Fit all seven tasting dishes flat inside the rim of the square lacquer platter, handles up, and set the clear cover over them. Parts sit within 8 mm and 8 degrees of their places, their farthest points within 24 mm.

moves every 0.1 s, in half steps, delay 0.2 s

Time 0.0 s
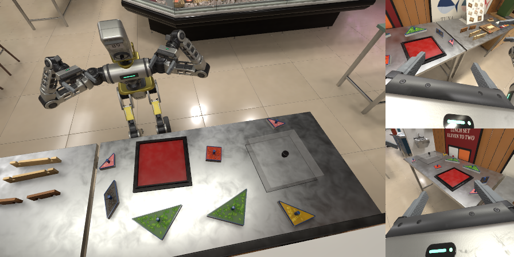C554 R363657430581526447451480415110e279702451 L452652454454539420415507552110e513693508

hold
R500496500 L500496500
R500488500e500488500 L500488500e500488500
R500476500e499474502 L500476500e501474502
R500462500e499462502 L500462500e501462502
R500454500e502454499 L500454500e500454500
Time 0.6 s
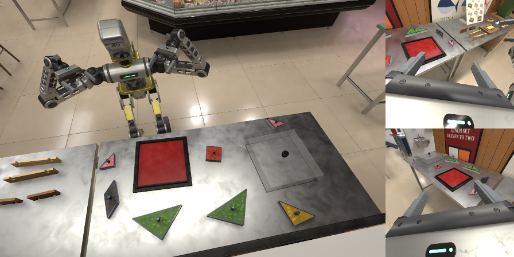C554 R363655430581526447451480415110e279701451 L452650454454539420415507552110e513692508

R500446500e505448495 L500446500e498448494
R500446500e505446495 L500446500e498448492
R500454500e502454499 L500454500e499454498
R500456500e500456500 L500456500e500456500
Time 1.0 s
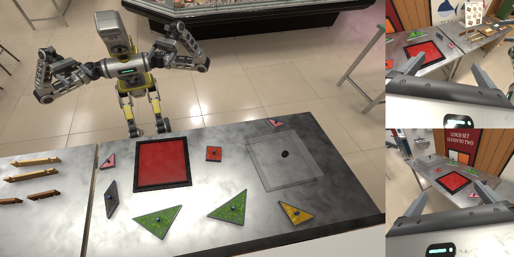C554 R363644430581526447451480415110e279691450 L452639454454539420415507552110e512682508

R500456500e500456500 L500458500e500458500
R500458500e500458500 L500460500e500458500
R500458500e500458500 L500458500e500458500
R500458500e500456500 L500456500e501456502
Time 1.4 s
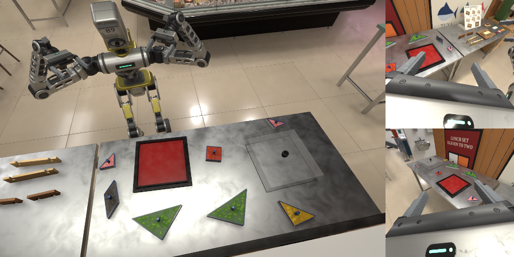C554 R363634430581526447451480415110e279681450 L452629454454539420415507552110e512672507

R500460500e500460500 L500460500e501460502
R500464500e498464501 L500464500e500462500
R500462500e498462501 L500462500e500462500
R500466500e498466501 L500466500e500466500
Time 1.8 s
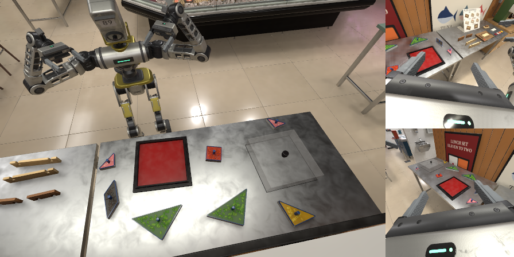C554 R363625430581526447451480415110e279671450 L453620454454539420415507552110e512662507

R500472500e499470502 L500472500e501470502
R500480500e494478508 L500480500e505476509
R500490500
hold
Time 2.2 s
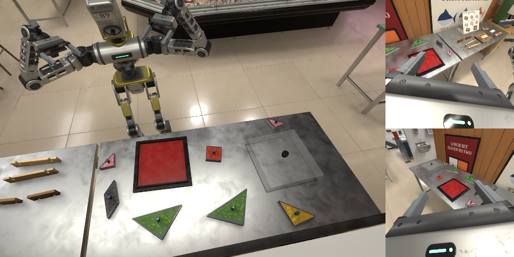C554 R363618430581526447451480415110e279664450 L452613454454539420415507552110e512655507

hold
hold
hold
hold
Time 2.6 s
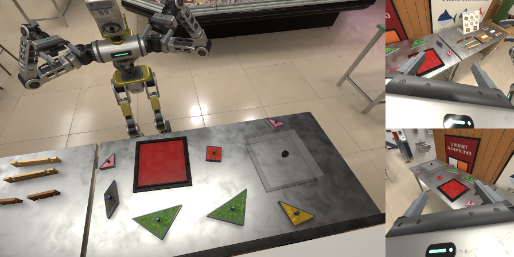C554 R363617430581526447451480415110e279663451 L453613454454539420415507552110e513654509

B500500505
B500500514
B500500524
B500500534
R502500499 L501498502 B500500543
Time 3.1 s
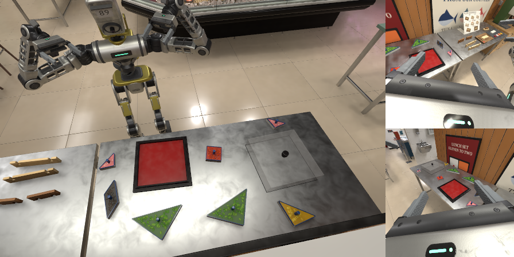C554 R365617430582526449453480414110e280662449 L454613455455539420414507551110e513654511

B500500550
B500500557
B500500564
L502500501 B500500570
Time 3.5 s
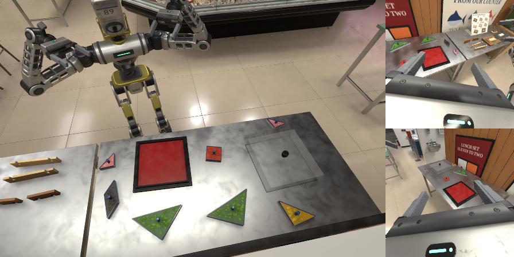C554 R378617428588526460464480409110e291662436 L462612465466539414408507540110e514653527

B500500573
B500500576
B500500578
B500500579
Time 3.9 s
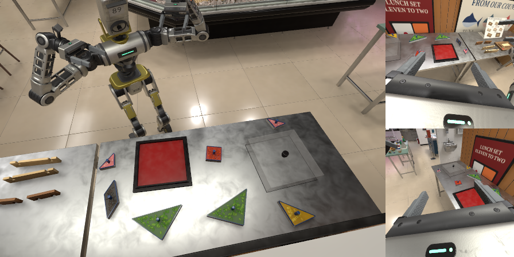C554 R399617429594526479484480403110e312662418 L474612483485539409402507519110e511653555

B500500577
B500500575
R500500500 B500500572
B500500568
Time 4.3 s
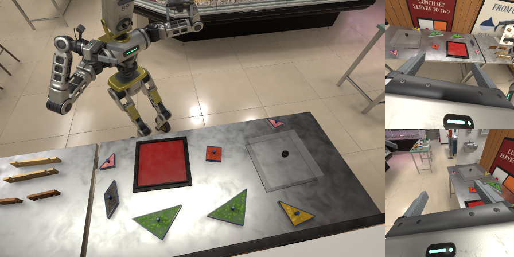C554 R422617435597526503508480402110e341662404 L482612506507539408400507495110e501653585

B500500562
L499500498 B500500555
B500500547
B500500539
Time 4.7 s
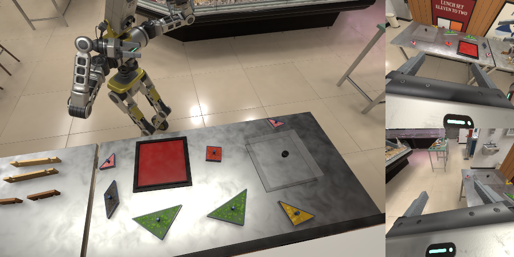C554 R441617445594526523529480406110e368662398 L484612527526539412404507474110e486653608

B500500530
R498500499 L499500498 B500500520
B500500510
B502500501
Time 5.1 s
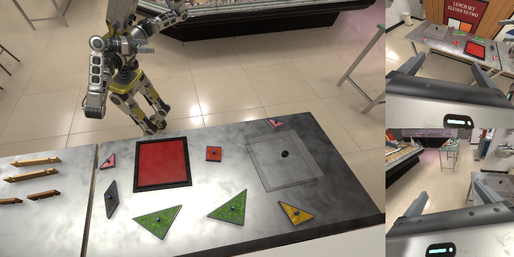C554 R450617453590526534540480411110e384662397 L483613539537539416408507462110e475653620

B508500491
B518500480
B528499470
R503500497 L505502496 B536499461
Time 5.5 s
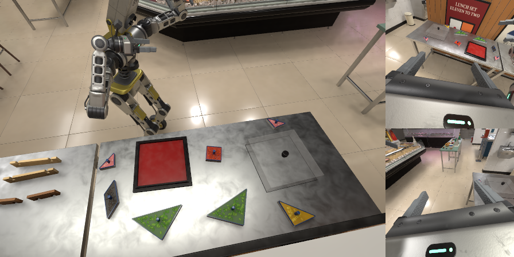C554 R451617453590526535541479411110e386662396 L484612540538539416408507462110e476653620

B543498453
R499500498 L501500498 B550497446
B556497439
L501500496 B561497434
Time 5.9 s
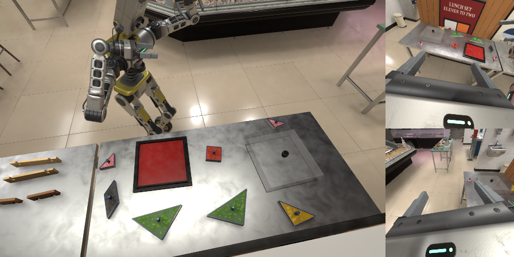C554 R457617440594526524530479407110e385662391 L499612522528539412404507472110e500653603

B564496430
B566495428
B567495426
B567495427
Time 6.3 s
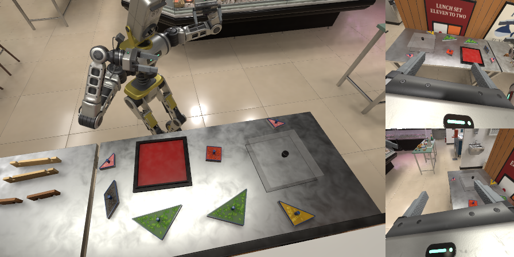C554 R462617416596526505511479403110e381662382 L520612487510539408401506492110e537653566

B565496429
B562496432
R498500501 L498500501 B558496436
B552497442
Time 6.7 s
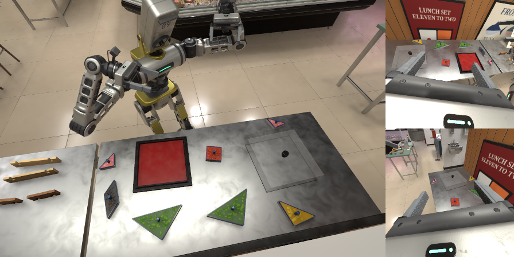C554 R462617388595526483488480403110e376662373 L535613444489539409401506515110e569653518

B546498449
B539498457
B531499465
B523500475
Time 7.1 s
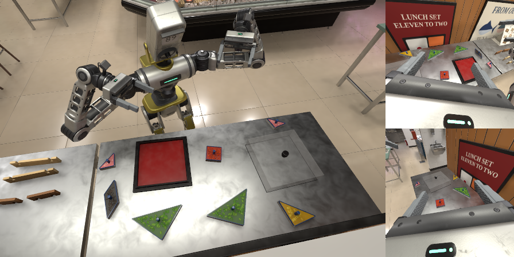C554 R456617366590526466471480407110e369663368 L538613408472539412406506533110e586653474

R501498504 L500498506 B514500485
hold
hold
hold
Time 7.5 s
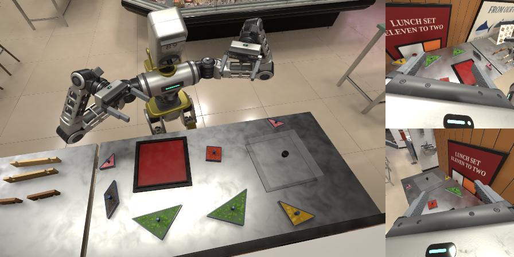C554 R453617356587526459463480409110e366662365 L538613391465539415409506541110e591653454

L502500499
hold
hold
L500502500500500500460
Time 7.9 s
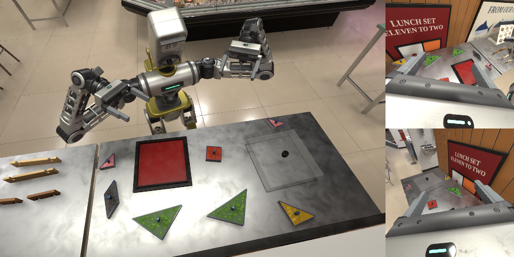C554 R453617357587526459463480409110e366662365 L538612392465539415409507540110e591653454

L499514498502500499460
L496530495504500499460
L493552490508502498467
L492572486512502497500
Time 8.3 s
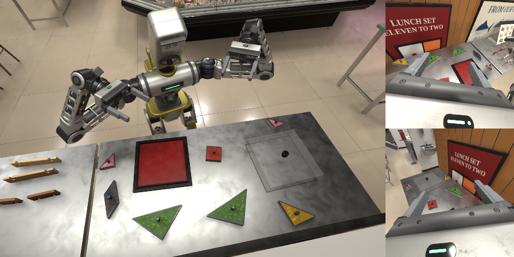C554 R453617357587526459463480409110e366662365 L538614392465540415409507540077e591654454

L489590484513500496500
L489602482515500494500
L488608480515502494500
L488608480515502496500
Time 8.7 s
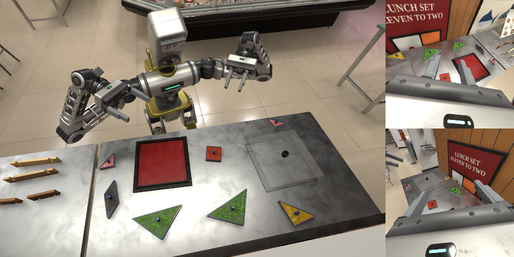C554 R453617356587526459463480409110e366662365 L536629389465547419409505542044e591661459

L488606480515502496500
L486606481517502493500
L487608483517502493500
L489606482515502496500
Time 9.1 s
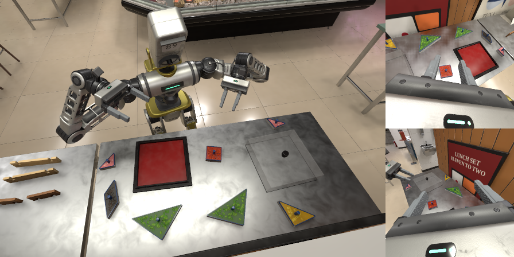C554 R453617357587526459463480409110e366662365 L534653384466557425410504543044e591668464

L489606482515502496500
L488606480515502494500
L488606480515500494500
L489602482515500496500
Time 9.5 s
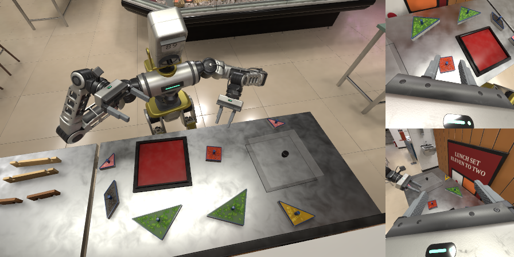C554 R453617357587526459463480409110e366662365 L531677380468567433411502545044e590676464

L489592484513502496500
L492578486511502495500
L493558491509500495500
L496538495
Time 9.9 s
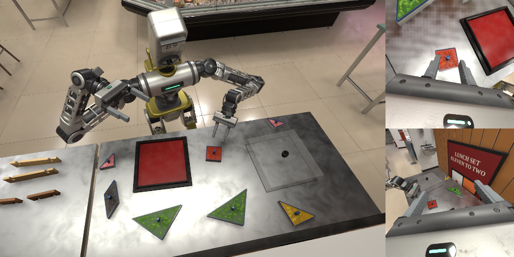C554 R453617356587526459463480409110e366662365 L528700376470575442412500547044e587685461

L499518496502500499500
L499504498502500499500
hold
hold
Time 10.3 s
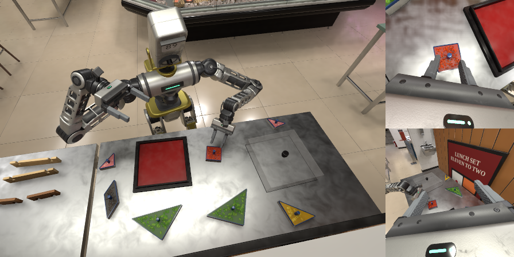C554 R453617357587526459463480409110e366662365 L527709375471578445412500547044e585689459

L496510493
L491520484
L487532477
L487540475
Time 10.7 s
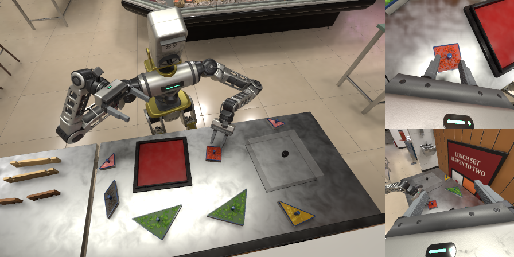C554 R453617357587526459463480409110e366662365 L527710374471579446412500547044e584689458

L491536482
L495526491
L498514494
hold
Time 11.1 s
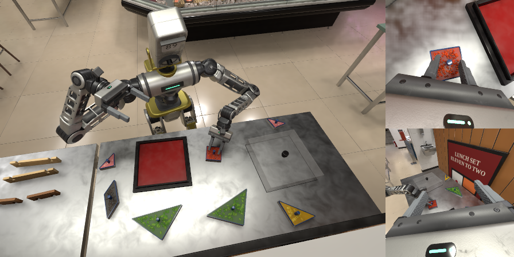C554 R453617356587526459463480409110e366662365 L524718369471579446412500547044e581694454

hold
L501500502500500500460
L501500502500500500460
L500498500500500500471
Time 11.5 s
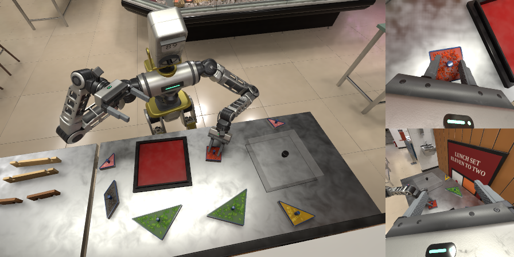C554 R453617356587526459463480409110e366662365 L524719368471579446412500547044e581695454

hold
hold
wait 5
L500484500
L498468501
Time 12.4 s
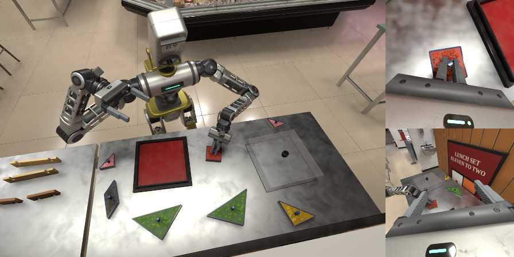C554 R453617356587526459463480409110e366662365 L524719368471579446412500547013e581695454

L487452499500502500500
L470440496500506500500
L439446490500512500500
L413462487500516500500
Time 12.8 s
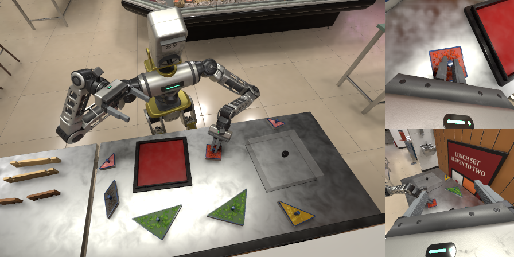C554 R453617357587526459463480409110e366662365 L523713368471579446412500547013e581693451

L398478485500518500500
L394490486498520501500
L394496486498522501500
L394498486501522502500
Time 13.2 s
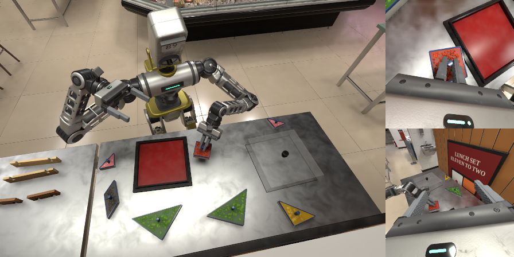C554 R453617356587526459463480409110e366662365 L505704366465579450418500557013e574694434

L396500485501520502500
L396498485498520501500
L394498486498520501500
L394498486500520500500
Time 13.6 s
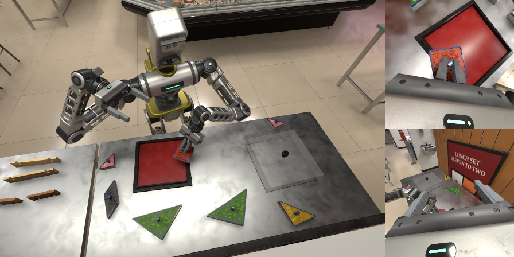C554 R453617356587526459463480409110e366662365 L482704363457579456428500569013e561695417

L394500486500520500500
L399500487499520502500
L409504488501518502500
L425506490500514500500
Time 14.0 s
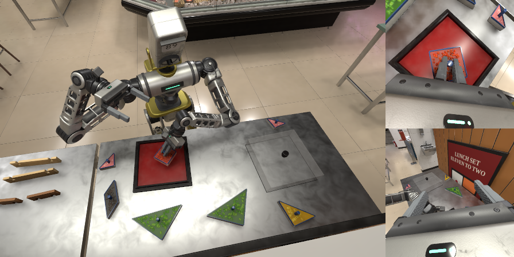C554 R453617356587526459463480409110e366662365 L458704359451579463440500580013e544693405

L448510492498510501500
L470512496499506502500
L489508497501502502500
L498502499
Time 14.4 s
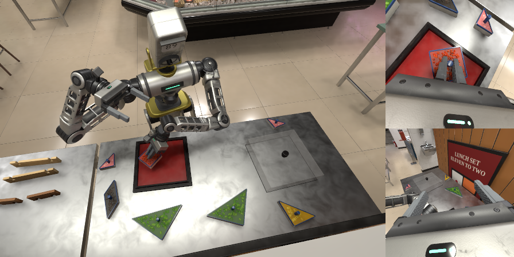C554 R453617356587526459463480409110e366662365 L441706357448579468449501586013e531691400

hold
hold
L502502501
L502506501
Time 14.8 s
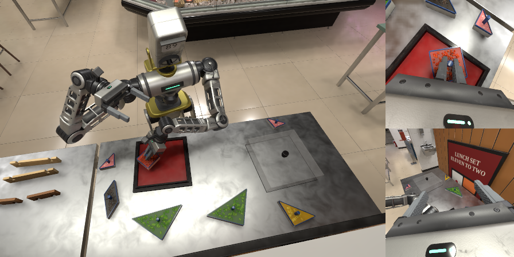C554 R453617356587526459463480409110e366662365 L439707357447579469450500587013e530691400

L500512500
L500516500
L502520499
L502522499
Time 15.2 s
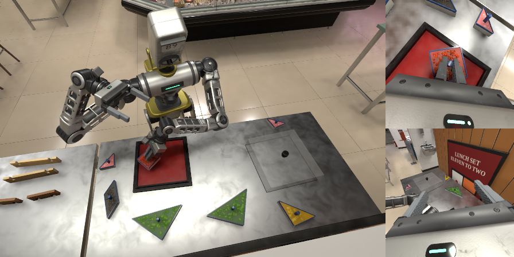C554 R453617356587526459463480409110e366662365 L439709357447579469450500587013e530692400

L501522502
L501520502
L500514500
L500510500
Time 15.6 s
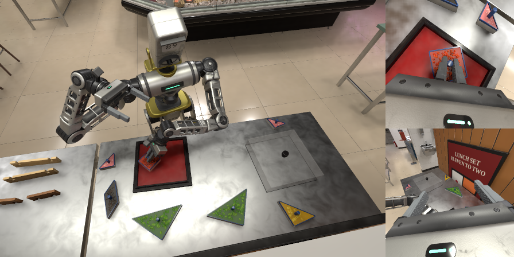C554 R453617356587526459463480409110e366662365 L439714357447579469450500587013e531695402

L500504500
hold
hold
L500500500500500500531
L500498500
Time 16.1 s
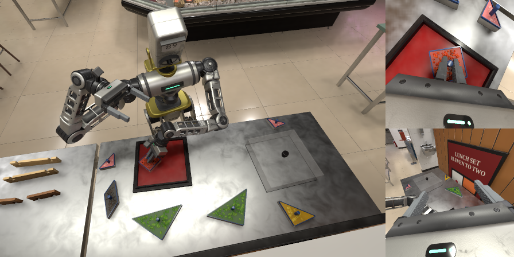C554 R453617356587526459463480409110e366662365 L439716357447579469450500587013e531696402

hold
hold
hold
hold
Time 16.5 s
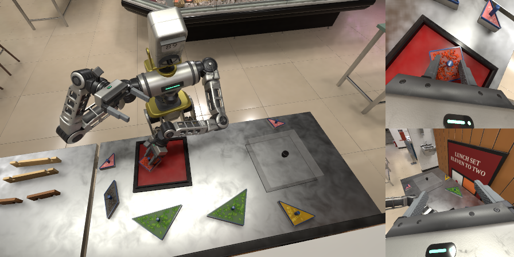C554 R453617356587526459463480409110e366662365 L439716357447579469450500587044e531696402

hold
hold
hold
L500502500
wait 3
L505488503
L509472504
L523456500500496500500
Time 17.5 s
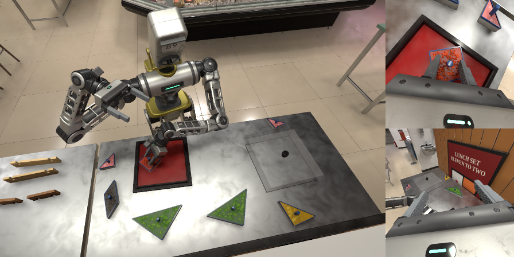C554 R453617356587526459463480409110e366662365 L439716357447579469450500587044e531696402

L542448493500492500500
L568460475500486500500
L586480459500480500500e547498514
L594494451500476500500
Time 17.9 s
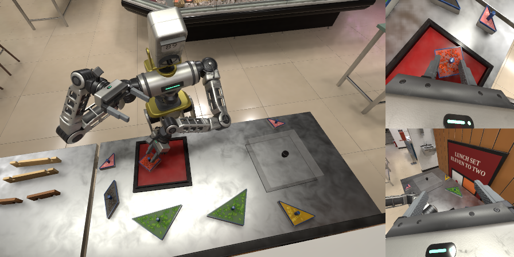C554 R453617357587526459463480409110e366662365 L445707357448579467447500585044e535692401

L595502446500474500500
L595504446498474501500
L596506448498474501500
L596506448500474500500
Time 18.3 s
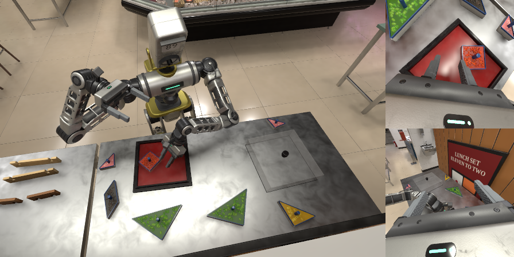C554 R453617356587526459463480409110e367662365 L465705346454579459433500575044e545691405

L595506446500474500500
L595504446498474501500
L596504448498474501500
L598506448498474501500
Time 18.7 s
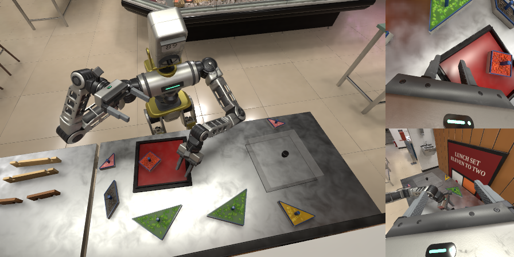C554 R453617356587526459463480409110e367662365 L486706335463578450420500560044e554691409

L598506448498474501500
L596504448500474500500
L594504449500474500500
L596506450498474501500
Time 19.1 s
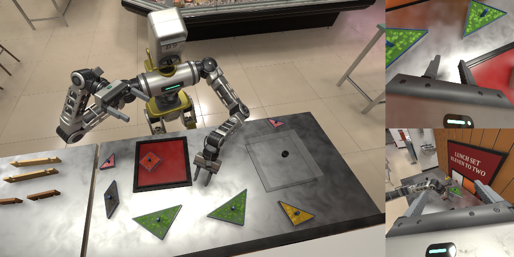C554 R453617356587526459463480409110e367662365 L508707323473577443410500543044e559689412

L596506450498474501500
L585502455498476499500
L570502462498480499500
L551502473500486500500
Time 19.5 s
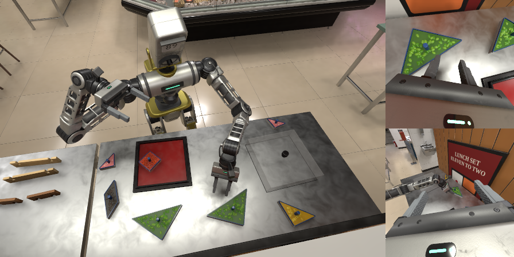C554 R453617357587526459463480409110e367662365 L530708312484577438403499524044e560686411

L533502483500492500500
L516502491
hold
hold
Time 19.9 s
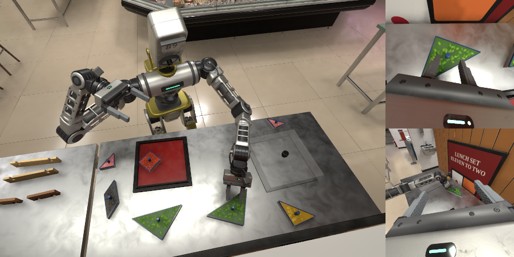C554 R453617356587526459463480409110e367662365 L542709305491577437401500513044e559683409

L498500501500498500500
hold
hold
L497510490
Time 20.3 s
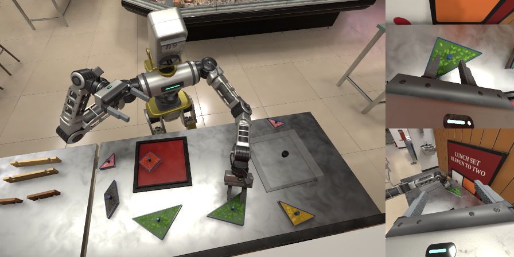C554 R453617356587526459463480409110e367662365 L542709305492577436401500512044e559683409

L497522480
L497534474
L496540472
L497536480
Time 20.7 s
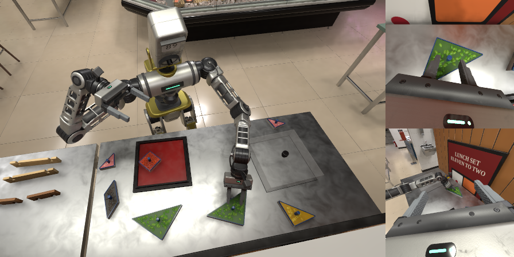C554 R453617357587526459463480409110e367662365 L542711303492577436401500512044e557683408

L499524488
L498512494
L499504498
hold
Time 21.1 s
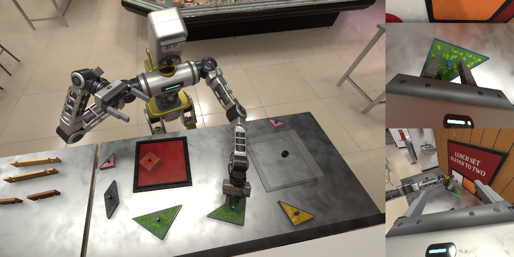C554 R453617356587526459463480409110e367662365 L541719298492577436401500512044e552684405

L501500502500500500460
L501500502500500500460
L500500500500500500461
hold
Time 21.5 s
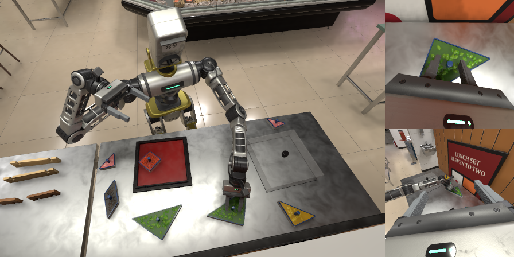C554 R453617356587526459463480409110e367662365 L541719298492577436401500512039e552684405

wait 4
L500486500
L498472501
L491448507498502501500
L479436520500504500500
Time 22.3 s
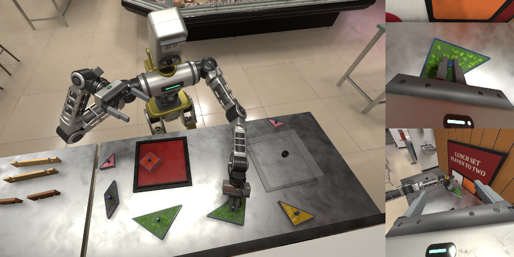C554 R453617356587526459463480409110e367662365 L541719298492577437401500512013e552684405

L457444539500506500500e521504515
L435460558500508500500e521520523
L425478567500510500500
L422488570498512501500
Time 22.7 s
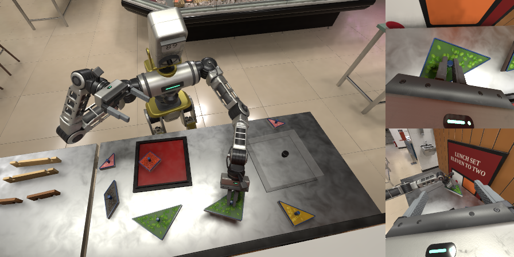C554 R453617356587526459463480409110e367662365 L536707303490577437401500515013e556682406

L421498572500512500500
L421500572500510500500
L420500570500510500500
L421500572501512502500
